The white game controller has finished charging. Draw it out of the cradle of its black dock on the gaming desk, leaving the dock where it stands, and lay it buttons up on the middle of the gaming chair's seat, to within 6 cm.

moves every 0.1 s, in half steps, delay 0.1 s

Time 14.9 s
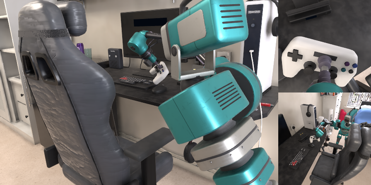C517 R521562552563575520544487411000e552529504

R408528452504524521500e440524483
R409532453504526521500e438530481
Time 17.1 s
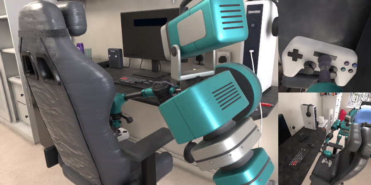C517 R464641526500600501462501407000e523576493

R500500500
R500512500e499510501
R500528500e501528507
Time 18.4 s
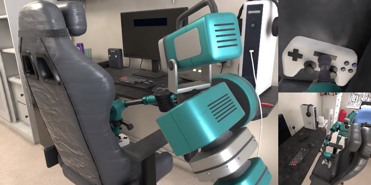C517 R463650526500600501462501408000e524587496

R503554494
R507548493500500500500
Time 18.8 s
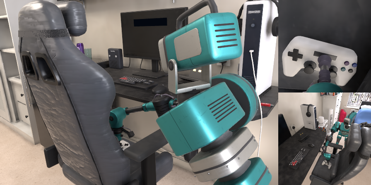C517 R465662524500600500461500408000e522593492

R506522495
R504516496
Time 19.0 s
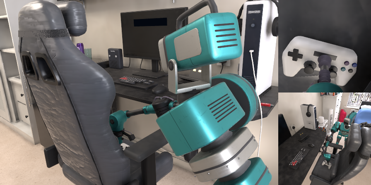C517 R465665524500600500461500408000e522595492

R501512499
R500510500
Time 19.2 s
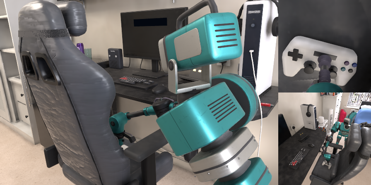C517 R466666523500600500461500408000e523595491

hold
hold
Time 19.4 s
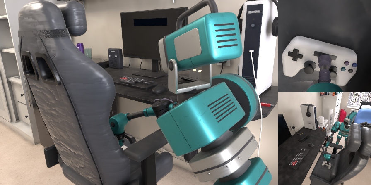C517 R466667523500600500461500408000e522596490

R501506499500500500530
hold
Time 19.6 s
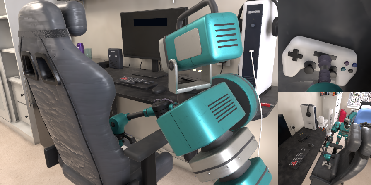C517 R466667523500600500461500408000e522596490

hold
hold
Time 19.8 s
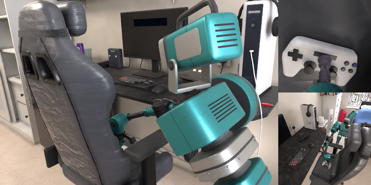C517 R466667523500600500461500408040e522596490

R500500500
R499490501
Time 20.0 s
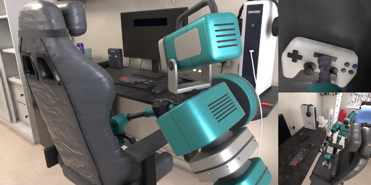C517 R466668523500600500461500408040e522596490

R497478503
R494464505
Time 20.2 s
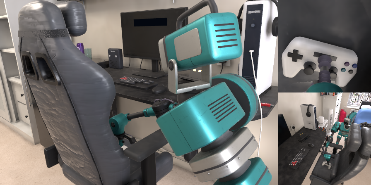C517 R466667523500600500461500408040e522595491

R493450510
R485434514
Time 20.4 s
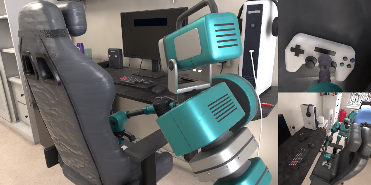C517 R465663524500600500461500408040e523593493

R481424518
R483420516
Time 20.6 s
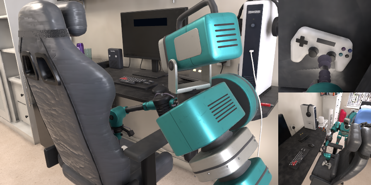C517 R463654526500600500461500408040e522587494

R485420514
R488432511
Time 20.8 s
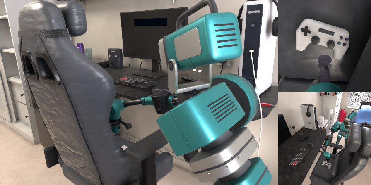C517 R461645528500600500461500408040e520583494

R491448505
R497472503
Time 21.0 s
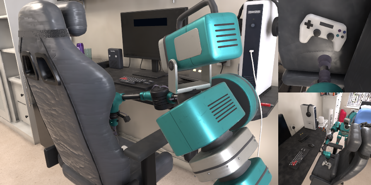C517 R460639529500600500461500408040e520581494

hold
R500500500
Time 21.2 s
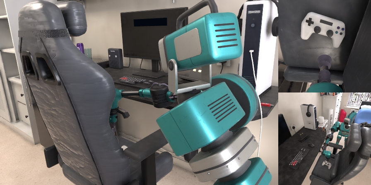C517 R460635529500600500461500408040e519579494

hold
hold
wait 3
